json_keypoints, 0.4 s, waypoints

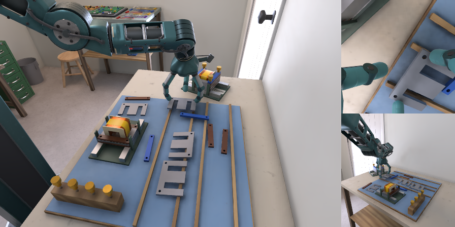R 551 302 49, 0 2 -100, 6 -100 -2, 74, tips 0 -24 147, 47 27 152, -51 29 152. Base. Camera 665 -288 455, -21 74 -64, 97 25 -3
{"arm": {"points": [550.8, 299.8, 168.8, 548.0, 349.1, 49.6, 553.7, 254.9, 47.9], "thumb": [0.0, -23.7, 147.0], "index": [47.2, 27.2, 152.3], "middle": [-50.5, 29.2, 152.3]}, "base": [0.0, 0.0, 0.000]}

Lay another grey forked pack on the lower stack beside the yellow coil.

{"arm": {"points": [551.1, 299.3, 182.4, 548.8, 340.8, 63.0, 553.6, 261.6, 61.7], "thumb": [0.0, -22.9, 146.4], "index": [13.4, 7.3, 143.2], "middle": [-16.5, 9.2, 144.3]}}
